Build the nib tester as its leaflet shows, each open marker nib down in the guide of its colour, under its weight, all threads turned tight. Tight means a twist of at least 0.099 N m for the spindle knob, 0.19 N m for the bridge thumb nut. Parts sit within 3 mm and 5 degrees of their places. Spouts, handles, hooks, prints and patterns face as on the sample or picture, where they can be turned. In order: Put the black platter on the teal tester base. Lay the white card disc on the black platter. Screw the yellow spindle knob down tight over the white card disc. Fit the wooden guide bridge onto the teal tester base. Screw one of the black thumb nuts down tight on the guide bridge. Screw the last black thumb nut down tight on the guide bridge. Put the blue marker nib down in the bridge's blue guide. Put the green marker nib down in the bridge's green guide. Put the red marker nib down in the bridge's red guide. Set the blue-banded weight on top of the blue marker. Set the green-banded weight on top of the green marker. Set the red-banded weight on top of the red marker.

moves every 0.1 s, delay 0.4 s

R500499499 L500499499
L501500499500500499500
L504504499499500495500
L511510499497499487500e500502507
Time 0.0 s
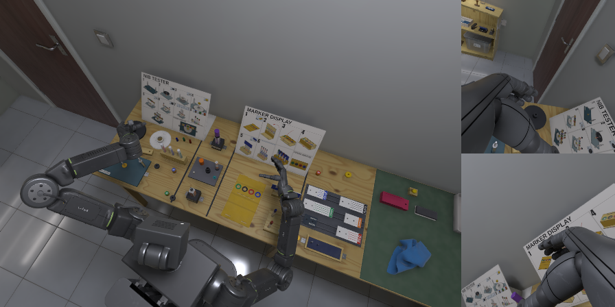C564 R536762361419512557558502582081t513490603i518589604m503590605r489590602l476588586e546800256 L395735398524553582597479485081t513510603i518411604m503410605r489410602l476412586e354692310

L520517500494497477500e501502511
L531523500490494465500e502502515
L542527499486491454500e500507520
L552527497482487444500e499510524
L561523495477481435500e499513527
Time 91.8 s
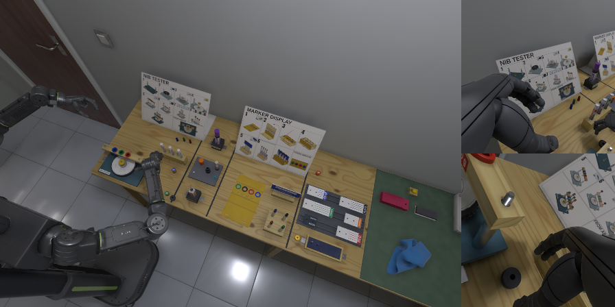C564 R395832397500600500485500599062t513502605i520577606m505576605r492534556l482533550e417784301 L332759430552576462442500419041t513487605i520434606m505434605r491466555l482468550e235747387

R497518498m500495500
R498514499t500504500i500496500m500495500
R498511499i500496500m500495500
Rt500504500i500496500m500495500
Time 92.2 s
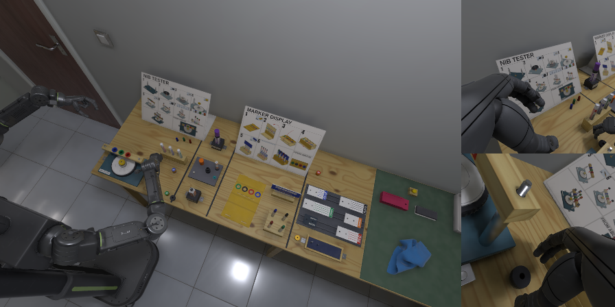C564 R393838397500600500485500599051t513507605i520571606m505570605r492534556l482533550e415787301 L332759430552576462442500419041t513487605i520434606m505434605r491466555l482468550e235747387

Rt500504500i500495500m500495500
R500500499t500504500i500495500m500495500
Rt500504500i500494500m500495500
Rt500504500i500494500m500495500
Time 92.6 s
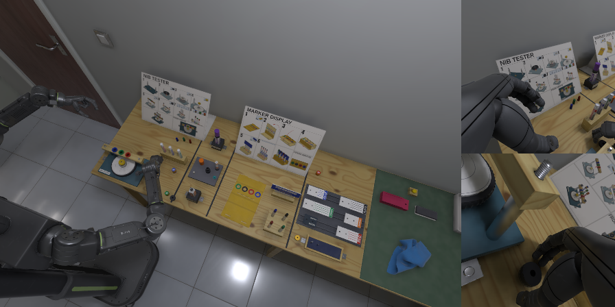C564 R393843397501600500485500599042t513511605i519567606m505564605r492534556l482533550e413789301 L332759430552576462442500419041t513487605i520434606m505434605r491466555l482468550e235747387

Rt500505500i500494500m500495500
Rt500505500i500494500m500495500
Rt500505500i500494500m500495500
Rt499501500i500494500m500499500
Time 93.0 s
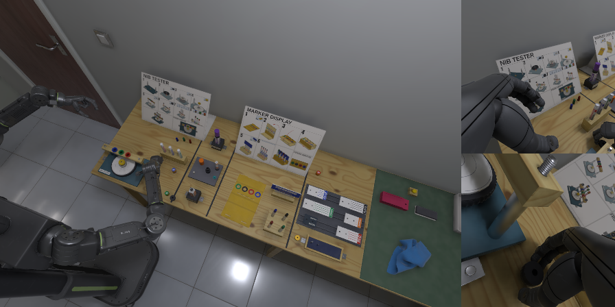C564 R393843397501600500485500599032t513515605i519560606m505558605r492534556l482533550e413789301 L332759430552576462442500419041t513487605i520434606m505434605r491466555l482468550e235747387

Rt500507499i500497499m500497499r500500499l500500499
Rt501516496i499494498m500494497r500500498l500500498
Rt502525492i499491496m500490495r500500497l501500498
Rt502524492i499489496l501500498
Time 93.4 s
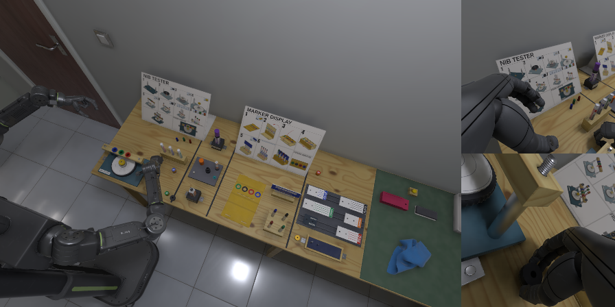C564 R393843397501600500485500599025t513517605i520555606m505554606r492534556l482533550e413789301 L332759430552576462442500419041t513487605i520434606m505434605r491466555l482468550e235747387

Rt502524492i498487495m499488495r500500498l501501498
Rt502523493i498486496r500500498
Rr500500498l500500498
R500496499i498487496r500500498l500500498 L498499499
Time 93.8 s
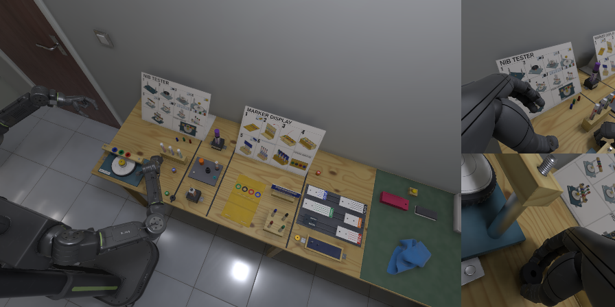C564 R393843397501600500485500599022t513520604i520555605m506554605r492534553l482533548e413789301 L332759430552576462442500419041t513487605i520434606m505434605r491466555l482468550e235747387

R499491499 L494499500
R498482501500499500500m500490496r500500498l500500498 L487499503
R495471505 L479499506
R488464514500496500500 L473500509
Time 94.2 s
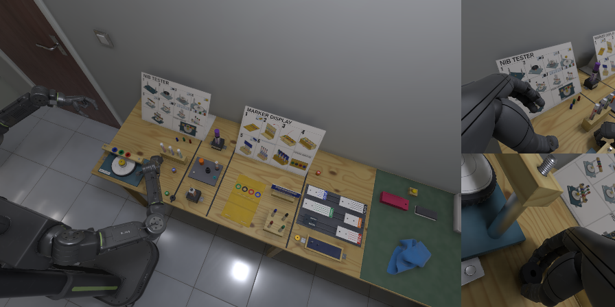C564 R393843397501600500485500599022t513520604i521555606m505553605r492534551l482533546e413789301 L332759430552576462442500419041t513487605i520434606m505434605r491466555l482468550e235747387

R478460526500492500500t503524493r500501498l500501499 L469500510e486500495
R469460536500489500500 L472500509e487498495
R463460543500487500500e479483551 L478499507e491498497
R459461544500487500500 L486499504
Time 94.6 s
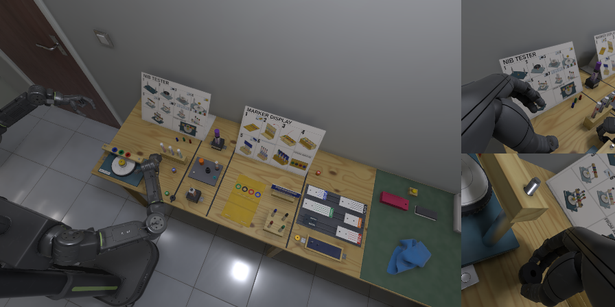C564 R392835398501600500484500599022t513520604i520555606m505553605r492533549l482533544e414786303 L327759432552577463442500419041t513487605i520434606m505434605r491466555l482468550e232747386

R456462542500486500500
R449465535500485500500r499501499l500501499
R442468526501485500500
R436474515501484500500
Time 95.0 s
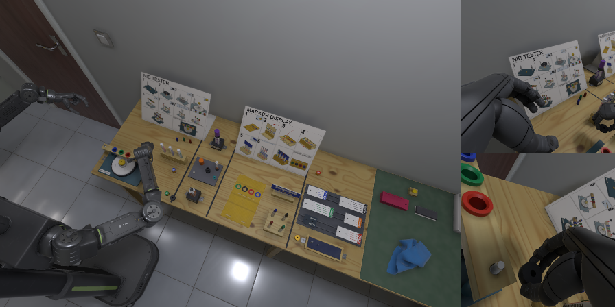C564 R381822412500600500470501596022t513520605i520555606m505553605r492534548l482534544e409781318 L319759435552576462442500419041t513487605i520434606m505434605r491466555l482468550e227747384

R433480504501482500500
R432486495500481500500
R432490487500481500500
R436494483500483501500
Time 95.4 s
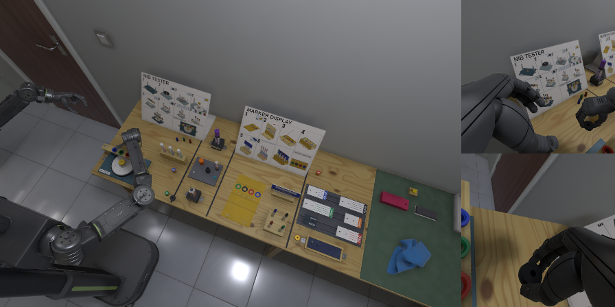C564 R362811422501600500454501589022t513520605i520555606m505553605r491535547l482535543e398776332 L318759435552576462442500419041t513487605i520434606m505434605r491466555l482468550e227747384

R443497481500486501500e481501509
R455499483500489501500
R469499487500492500500
R482499491
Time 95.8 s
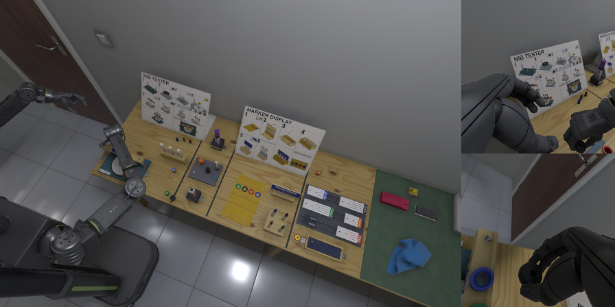C564 R339808420501600500436501577022t513520605i520555606m505553605r491535547l482535543e389775338 L318759435552576462442500419041t513487605i520434606m505434605r491466555l482468550e227747384

hold
R498499497500499501500
hold
R501499499
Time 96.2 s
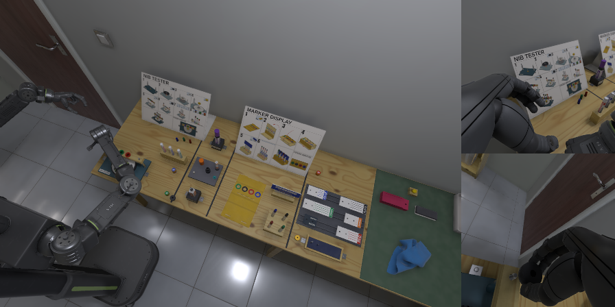C564 R327807416501600500428501570022t513520605i520555606m505553605r491535547l482535543e385775340 L318759435552576462442500419041t513487605i520434606m505434605r491466555l482468550e227747384

hold
hold
hold
hold
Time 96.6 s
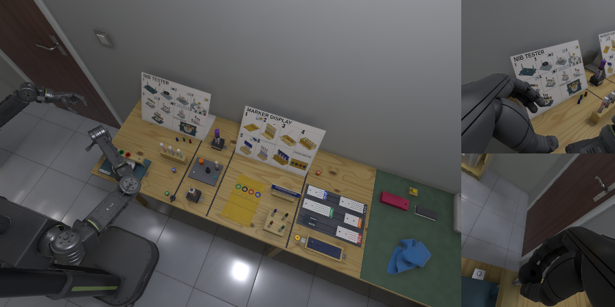C564 R326807416500600500428500569022t513520605i520555606m505553605r491535547l482535543e385776340 L318759435552576462442500419041t513487605i520434606m505434605r491466555l482468550e227747384

L501498498
hold
R501499498
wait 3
R501501499
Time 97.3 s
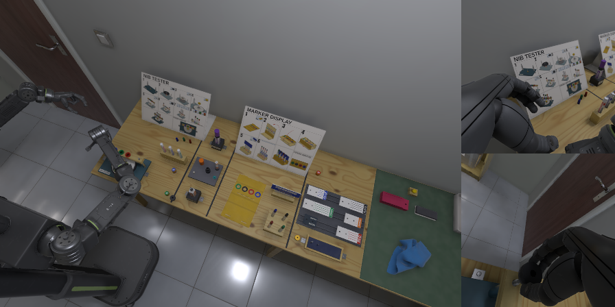C564 R326807416500600500428500569022t513520605i520555606m505553605r491535547l482535543e385776340 L318759435552576462442500419041t513487605i520434606m505434605r491466555l482468550e227747384

R501502499
R501504499
R501505499
R501506499
R501506500
R501506500
R501506500
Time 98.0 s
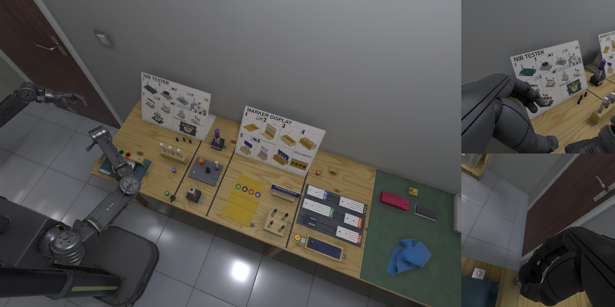C564 R326808416500600500428500569022t513520605i520555606m505553605r491535547l482535543e385776340 L318759435552576462442500419041t513487605i520434606m505434605r491466555l482468550e227747384

R501506499
R501506499
R501506499
R500506499
